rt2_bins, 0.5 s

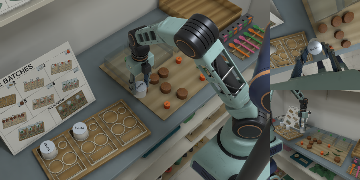R 479 55 140, -1 -1 -100, -9 -100 1, 57. Base. Camera -168 673 1251, 46 -42 -79, -67 -74 0

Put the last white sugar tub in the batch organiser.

0 146 215 109 128 128 128 161 128 128 128
